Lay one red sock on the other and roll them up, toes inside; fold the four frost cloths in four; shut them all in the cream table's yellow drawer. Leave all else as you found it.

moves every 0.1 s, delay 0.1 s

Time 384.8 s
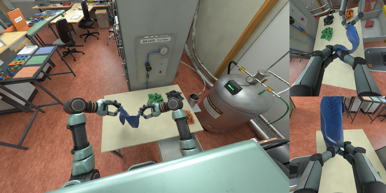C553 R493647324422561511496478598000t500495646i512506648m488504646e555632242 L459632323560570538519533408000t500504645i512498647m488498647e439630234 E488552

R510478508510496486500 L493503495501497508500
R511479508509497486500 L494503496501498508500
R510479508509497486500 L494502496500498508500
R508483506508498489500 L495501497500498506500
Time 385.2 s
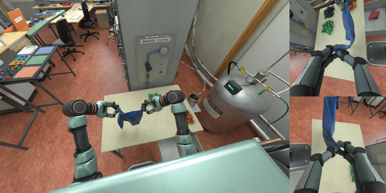C552 R498639329434574517487467593000t500495646i512506648m488504646e550632248 L455634322550576541519536409000t500504645i512497647m488498647e443631232 E488552

R506487503506498492500 L497501497500498504500
R503493500
R501497499501500498500
hold
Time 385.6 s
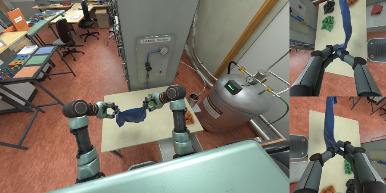C553 R500635330441578520481462591000t500495646i512506648m488504646e544631251 L454635321546579542519537409000t500504645i512497647m488498647e446631231 E488552

hold
hold
hold
hold
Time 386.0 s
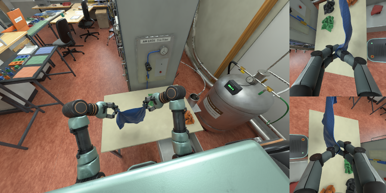C553 R500635330442579521481462591000t500495646i512506648m488504646e543631251 L454635321546579542519537409000t500504645i512497647m488498647e446631231 E488552

hold
hold
hold
L500499499
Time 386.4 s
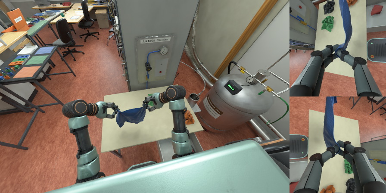C553 R500635330442579521481462591000t500495646i512506648m488504646e543631251 L454635321546579542519537409000t500504645i512497647m488498647e446631232 E488552

hold
hold
hold
hold
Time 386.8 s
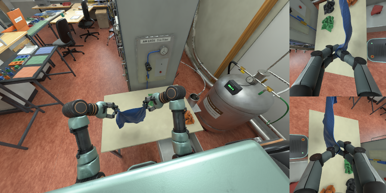C553 R500635330442579521481462591000t500495646i512506648m488504646e543631251 L454635321546579542519537409000t500504645i512497647m488498647e446631232 E488552

hold
hold
hold
hold
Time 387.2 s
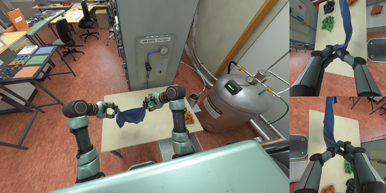C553 R500635330442579521481462591000t500495646i512506648m488504646e543631251 L454634321546579542519537409000t500504645i512497647m488498647e446631232 E488552

hold
hold
hold
hold
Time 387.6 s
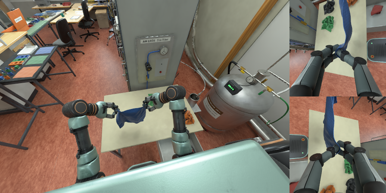C553 R500635330442579521481462591000t500495646i512506648m488504646e543631251 L454635321546579542519537409000t500504645i512497647m488498647e446631232 E488552

hold
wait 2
R501499495499500500500 L501499495499500500500
R503499491497500500500 L502499491498500500500
R504500487495500500500 L502499486496500499500
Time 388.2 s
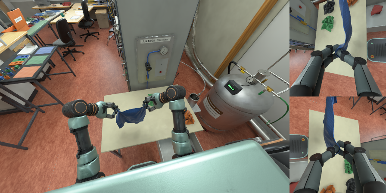C553 R500635330442579520481463591000t500495646i512506648m488504646e543631251 L454635321546579541519537409000t500504645i512497647m488498647e446631231 E488552

R505500484495500499500 L503500484495500498500
R505500482494499499500 L503500482494500498500
R504500483494499499500 L502500482494501498500
R505500483494500499500 L502500482494501498500
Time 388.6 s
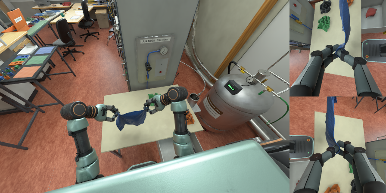C553 R502635324442580514481469593000t500495646i512506648m488504646e545631249 L455635315547580536520530407000t500504645i512497647m488498647e446631229 E488552

R504500484494500500500 L502500483494500499500
R504499487495500500500 L502500487495500499500
R503500490496500500500 L502500490497500499500
R502499494 L501500494
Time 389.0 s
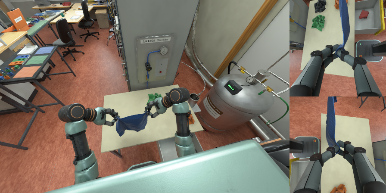C552 R504635318443582508480477595000t500495646i512506648m488504646e547632248 L456635308549582530520523405000t500504645i512497647m488498647e446631227 E488552

L501499497499500500500
R500499499 L500499499
hold
hold
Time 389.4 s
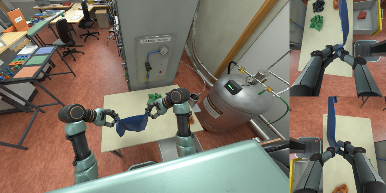C552 R504635317443582506480479596000t500495646i512506648m488504646e547632248 L456635307550582528520521404000t500504645i512497647m488498647e446631227 E488552

hold
hold
R500501499 L500501499
R500507499e498508501 L500507499e499508500
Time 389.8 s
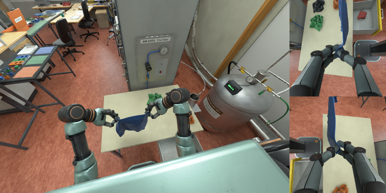C553 R504635317443582506480479596000t500495646i512506648m488504646e547632248 L456635307550582528520521404000t500504645i512497647m488498647e445631227 E488552

R500515499e498517501 L500515499e499517500
R500522499e499523501 L501522498e500523500
R500526499e500523498 L501526499e500523497
R501527499e501523498 L501527499e500523497
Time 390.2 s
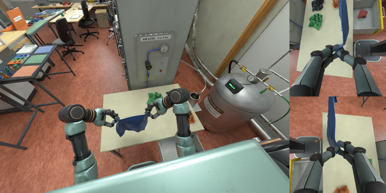C552 R504636317443582506480479596000t500495646i512506648m488504646e547632248 L456636307550582528520521404000t500504645i512497647m488498647e445631227 E488552

R501524498e500522499 L500524499e499522498
R501521498e499521501 L500520499e499522500
R500519499e499521502 L500519499e499521501
R500520499e499521502 L500520499e500522501
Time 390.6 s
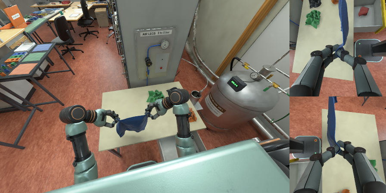C552 R504637317443582506480479596000t500495646i512506648m488504646e547632247 L456637307550582528520521404000t500504645i512497647m488498647e445632226 E488552

R500521499e499522501 L500520499e500522501
R500520499e499522502 L500520499e500522501
R501515499e498521504 L501515499e499522504
R501508499e498515505 L501509499e499515504
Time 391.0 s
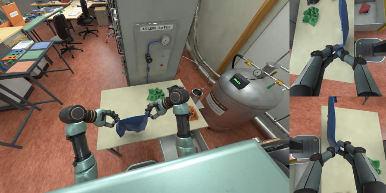C553 R504637317443582506480479596000t500495646i512506648m488504646e547632247 L456637307550582528520521404000t500504645i512497647m488498647e445631226 E488552

hold
L500499499
R500500498
hold
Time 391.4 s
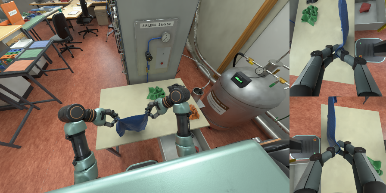C553 R504635317443582506480479596000t500495646i512506648m488504646e547632248 L456635307550582528520521404000t500504645i512497647m488498647e445631227 E488552

R500500499
hold
hold
hold
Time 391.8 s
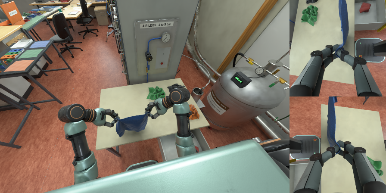C552 R504635317443582506480479596000t500495646i512506648m488504646e547632248 L456635307550582528520521404000t500504645i512497647m488498647e445631227 E488552

hold
R500503502501500499500 L500503502501500500500
R499507506 L499508506501500501500
R497510511502500499500 L497512510502500501500
R497512514503500499500 L497512513503499502500
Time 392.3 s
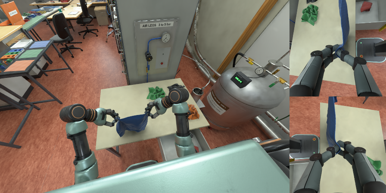C552 R503637319444582507480478596000t500495646i512506648m488504646e547632248 L456637309549582529520522404000t500504645i512497647m488498647e445631227 E488552

R497513515503500499500 L497513515503499502500
R497513515503500500500 L498513515
R497512516503500500500 L497512516503500501500
R497512517504500500500 L496511516503500502500
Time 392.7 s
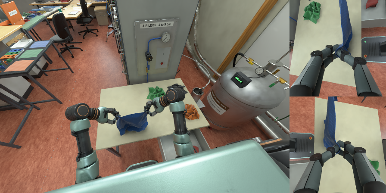C552 R502643325444582510480475595000t500495646i512506648m488504646e546631249 L455643316548582532520525405000t500504645i512497647m488498647e445631228 E488552

R496511516504501500500 L496511516503499502500
R496511516503501500500 L497511516503499501500
R497511515503500500500 L497511516503500501500
R497512516503500500500 L497511516503500502500
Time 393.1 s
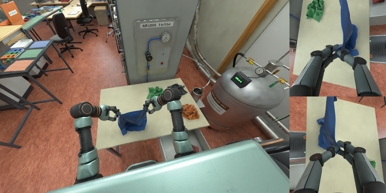C553 R500648333444582514480471594000t500495646i512506648m488504646e546631252 L453648323546581535520530407000t500504645i512497647m488498647e444631230 E488552

R497512516503500500500 L497512516
R497512515503501500500 L497513515502500501500
R497512515503501500500 L496513515503500501500
R497513515503501500500 L497512515503499501500
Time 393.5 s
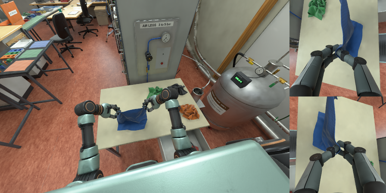C553 R499653339444581517481467592000t500495646i512506648m488504646e546631255 L452653329545581538519533407000t500504645i512498646m488498647e443630233 E488552

R497513515503500500500 L497513515503499502500
R498513515503500499500 L497513515
R497513515503500500500 L497513515502500501500
R497513515503500500500 L497513515503500501500
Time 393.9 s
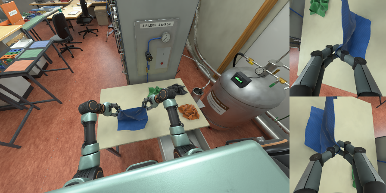C553 R498659346445581520481464591000t500495646i512506648m488504646e546630258 L450659336543581541519536409000t500504645i512498646m488498647e442630236 E488552

R497513514 L497513514
R497513515 L497513514
R497514514502501500500 L497513514501500500500
R497514514 L497514515502500501500
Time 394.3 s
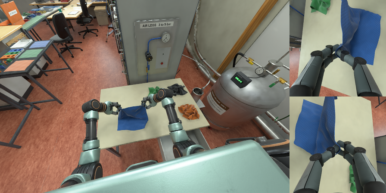C553 R496665353445580522481462590000t500495646i512506648m488504646e546629262 L449665343543580542519538409000t500504645i512498646m488498647e441629240 E488552

R497514514502500500500 L497514514
R497513514 L497514513
R498511511501500501500 L497511511501500500500
R499507507 L498507508
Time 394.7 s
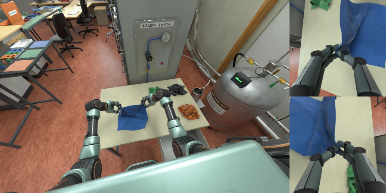C553 R495671359445580524481460590000t500495646i512506648m488504646e545628266 L448671349542580544519540410000t500504645i512498646m488498647e439627244 E488552

R500503503 L500503503
L501500500501500500500
hold
hold
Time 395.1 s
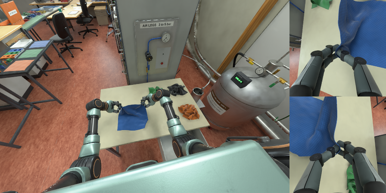C553 R495673360444579524481460590000t500495646i512506648m488504646e545627268 L448672350542579545519541411000t500504645i512498646m488498647e438627246 E488552

R500499499
hold
R500497498 L500498498
R501490494 L501490493
R503481488 L502481487
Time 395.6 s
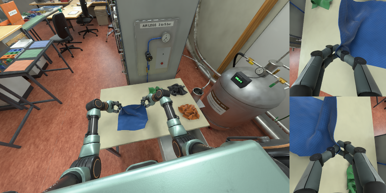C553 R495672360444579524481460590000t500495646i512506648m488504646e545627268 L448672350542579545519541411000t500504645i512498646m488498647e438627246 E488552

R504473481500499501500 L503473481
R505468477 L504468477501500499500
R506468474500499501500 L505467474501501498500
R506469473500499502500 L505469473
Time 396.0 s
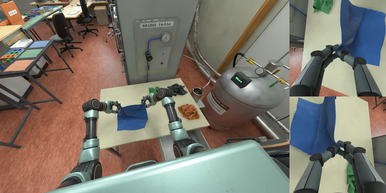C553 R496663354443579524481459589000t500495646i512506648m488504646e546629263 L449663344542578545519541411000t500504645i512498646m488498647e440629240 E488552

R506472472 L504473472500501499500
R507475471 L505475470500501498500
R507477469500499502500 L506477468
R507477466 L506477466501501498500
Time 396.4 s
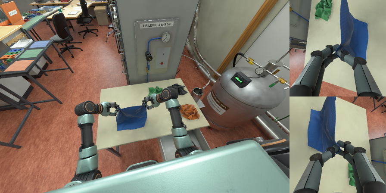C553 R499651343442578523481459589000t500495646i512506648m488504646e548631255 L450651333545577545519541411000t500504645i512498646m488498647e441631232 E488552

R508478465501499503500 L507478465502501498500
R508480463 L507480463502501498500
R509484462501499502500 L507484462502501498500
R509488462500498502500 L507488461
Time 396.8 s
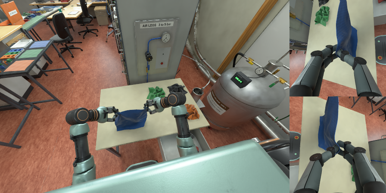C553 R502643329439576524482457589000t500495646i512506648m488504646e551632244 L453643319547575546519543412000t500504645i512498646m488498647e443632221 E488552

R509495461498498502500 L507494460499501498500
R509499459496499501500 L508499459497501498500
R509504457495500500500 L509504457495501498500
R509507456495500500500 L509507456495501498500
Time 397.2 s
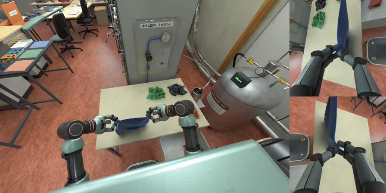C552 R506640313437575521481459589000t500495646i512506648m488504646e557631231 L456640303549574545519542411000t500504645i512498646m488498647e443631206 E488552

R509509458494499500500 L508510459495501498500
R509512462493499499500 L507512462494501498500
R506516471492500498500 L506516471492500499500
R504522480491500497500 L504522479489500499500
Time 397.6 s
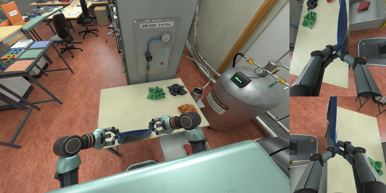C552 R509644297437577515480466592000t500495646i512506648m488504646e562627216 L459644286552576539519534408000t500504645i512498646m488498647e444627191 E488552

R503532487488500495500 L503533486487500499500
R503541491487501494500 L501541491486500500500
R501536498489501494500 L500536499488499502500
R499528507493501494500 L499527507491499503500
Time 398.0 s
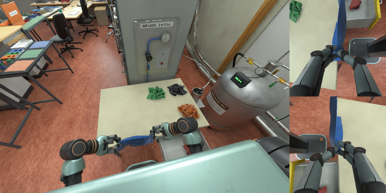C552 R511656290442582503480482596000t500496646i512506648m488504646e559626212 L461656279552581526520519404000t500504645i512498646m488498647e448626188 E488552

R495519524497500495500 L496518523495499503500
R492513536500500496500 L492514537497500504500
R491509542503500497500 L491510543501500504500
R491507542505501498500 L492507542504500503500
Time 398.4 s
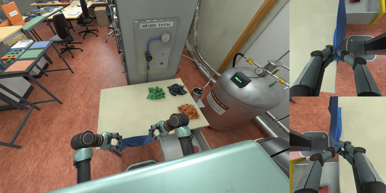C552 R509666297448585498479489597000t500496646i512506648m488504646e553629222 L459666287549585519520511403000t500504645i512498646m488498647e450629200 E488552

R492506539506501500500 L492505538506499502500
R493505537507500501500 L492504537507499503500
R493504537507500501500 L492504537507499503500
R492503537507500501500 L493504537507500502500
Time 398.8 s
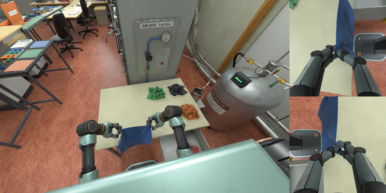C552 R506669314449586505479483596000t500496646i512506648m488504646e550632234 L456669303546585525520518404000t500504645i512498646m488498647e448632212 E488552

R492503538507501500500 L492504538507500502500
R492504538507501500500 L492503539506500502500
R492503537507500501500 L492503537506499502500
R493503537506500501500 L492503536506499502500
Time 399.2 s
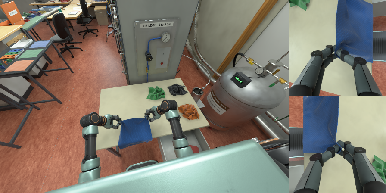C553 R503670330448585513480474594000t500496646i512506648m488504646e548632245 L453671320543584533519527406000t500504645i512498646m488498647e445632223 E488552

R493502538506500500500 L492502537506500502500
R492502537506501500500 L492502538505500502500
R492502537506501501500 L492502538505500502500
R492502536506500501500 L492502536505499502500
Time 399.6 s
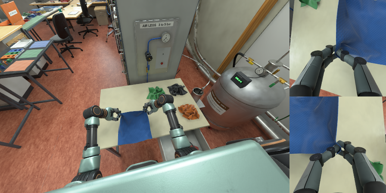C553 R499672346448583519480466592000t500496646i512506648m488504646e547630257 L449672335541582539519534408000t500504645i512498646m488498647e441630235 E488552

R494501529505500500500 L494501528505499502500
R496500520 L496500520
R498499509502501500500 L498499509502500501500
L500498502
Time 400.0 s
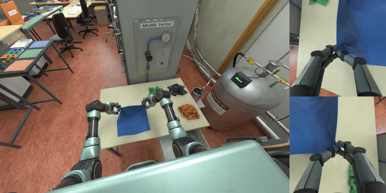C553 R497673358447581524481460590000t500496646i512506648m488504646e545628266 L446673348539581544519540410000t500504645i512498646m488498647e439628243 E488552

L501499499501500500500
hold
L500499499
hold
